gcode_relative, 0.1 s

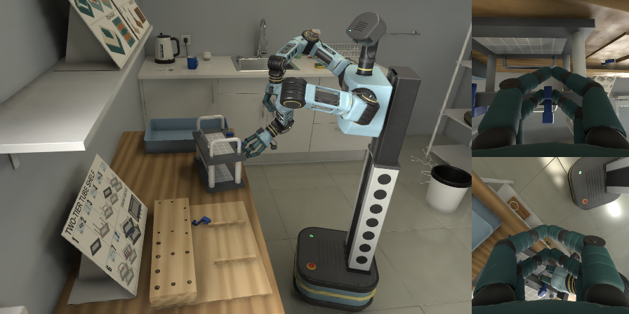R 426 -55 261, 0 0 -100, -94 33 0, 0, tips 19 -8 127, 19 3 126, -19 5 126, -19 -6 126. L 515 172 133, 69 42 -59, -51 86 1, 0, tips 19 8 130, 19 -5 131, -19 -12 131, -19 6 131. Base. Camera 317 1491 859, 16 -86 -49, -98 -19 2

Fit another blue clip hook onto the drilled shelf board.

T1 G91 G1 X0.0 Y0.0 Z0.0 A0.0 B0.0 C0.0 S1.6
T1 M100 (thumb) 0.0 -5.5 2.2
T1 M100 (index) 0.0 8.1 3.1
T1 M100 (middle) 0.0 8.3 4.1
T1 M100 (ring) 0.0 -8.4 4.1
